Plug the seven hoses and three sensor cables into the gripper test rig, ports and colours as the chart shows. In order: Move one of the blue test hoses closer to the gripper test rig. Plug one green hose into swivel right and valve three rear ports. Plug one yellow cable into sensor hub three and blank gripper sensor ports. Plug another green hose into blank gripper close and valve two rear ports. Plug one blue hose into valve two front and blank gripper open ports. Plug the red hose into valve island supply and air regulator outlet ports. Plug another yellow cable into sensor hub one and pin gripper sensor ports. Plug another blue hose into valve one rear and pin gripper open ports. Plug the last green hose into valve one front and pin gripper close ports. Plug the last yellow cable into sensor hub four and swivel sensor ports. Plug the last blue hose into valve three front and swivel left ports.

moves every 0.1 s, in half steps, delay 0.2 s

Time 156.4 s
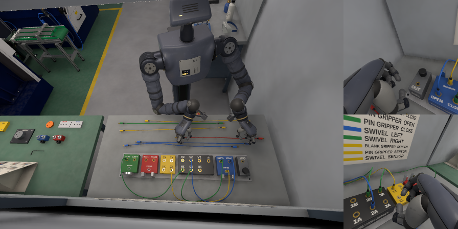C560 R501715326509589456424478439009t518530607i517565608m506544574r490540566l479538559e458727392 L586716324492592463428520566010t518471607i518435608m506457574r490459566l479461559e610713421

R488512529517486526500e517506534 L541514516515516474500
R486514530517486526500e510506532 L541516516515516476500
R487516531519486527500e508504531 L541520516515516476500
R489516531519486527500e508504531 L541520516515516474500
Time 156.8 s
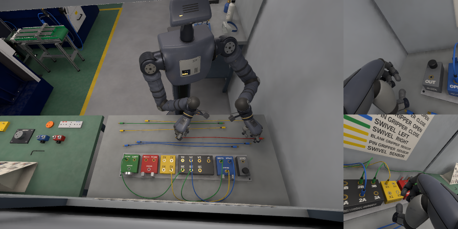C560 R498717333494595470436473428009t518530607i517565608m506544574r490540566l479538559e465728399 L596718328506596474441524577010t518471607i518435608m506457574r490459566l479461559e618707424

R488518529519484527500e505504530 L541520516515516474500
R488518529519484527500e501504529 L542520518515516474500
R490522526519486526500e497502524 L542518518515516476500
R490528522519486526500e493502519 L542518518515516476500
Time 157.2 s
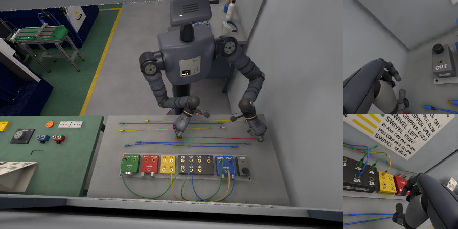C560 R495720340477596482451473417009t518530607i517565608m506544574r490540566l479538559e466729406 L606723332523596484456525586010t518471607i518435608m506457574r490459566l479461559e625701428

R493532517519486527500e492502513 L541520516515516474500
R495536512519486527500 L541522516515516474500
R498542507519486526500 L540524514515516474500
R500546506519484526500 L538528515515516474500
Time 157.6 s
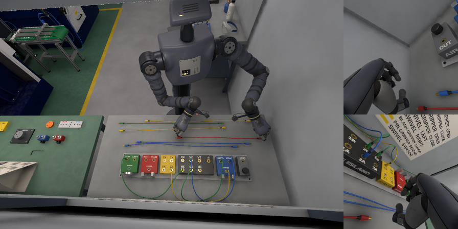C560 R492727345459591493466477409009t518530607i517565608m506544574r490540566l479538559e465730411 L616727336540591491472521594010t518471607i518435608m506457574r490459566l479461559e630696433

R497546505519484526500 L535534516515516476500
R497546505519486526500 L532540515515516476500
R497546505519486526500 L529546512515516474500
R497548505519486526500e498502507 L526556510515516474500
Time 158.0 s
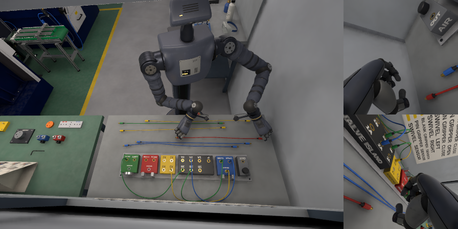C560 R491735346444583499479484404009t518530607i517565608m506544574r490540566l479538559e462730411 L624733339554584496486514598010t518471607i518435608m506457574r490459566l479461559e634692437

R497548505519486526500e501500508 L524560509515516474500
R500542506518486524500e504500511 L522556510514514477500
R499526504511490515500e503500510 L513534506508508487500
hold
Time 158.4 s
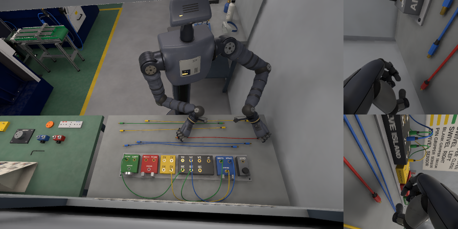C560 R490746348426567503493497400009t518530607i517565608m506544574r490540566l479538559e461730412 L631746342571571497501503600010t518471607i518435608m506457574r490459566l479461559e633692438

hold
L500500500500500500500
R500504500 L500504500
R502524499 L500524500
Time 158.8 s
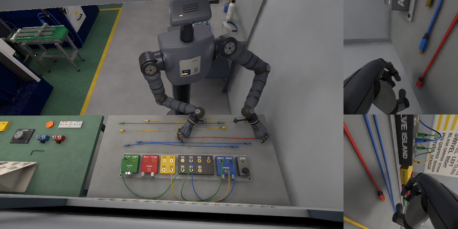C560 R490748348423564503496500400009t518530607i517565608m506544574r490540566l479538559e462730413 L632748343573568497504500600010t518471607i518435608m506457574r490459566l479461559e633693438

R502546499 L500546500
R500550500 L498550501
R498542501499500498500 L498542501
R500530500 L500528500
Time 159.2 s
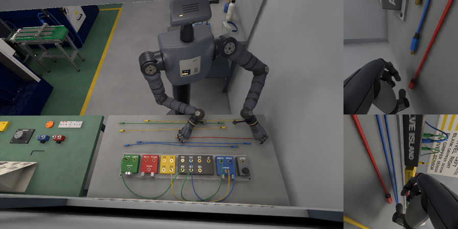C560 R490755348423564503496500400009t518530607i517565608m506544574r490540566l479538559e461730414 L632755343573568498503500600010t518471607i518435608m506457574r490459566l479461559e631696438

R500520500 L500520500
hold
hold
hold
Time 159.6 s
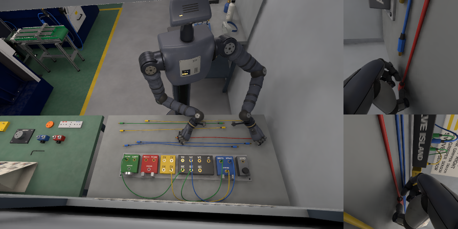C560 R490761348423564503496500400009t517530607i517565608m506544574r490540566l479538559e461730415 L632761343573568498503500600010t518470607i518435608m506457574r490459566l479461559e629699437

Rt500505500i501495500 Lt500495500i500505500
hold
Ri501495500 Li501505500
Ri500495500 Li501505500
Ri500494500 Li501505500
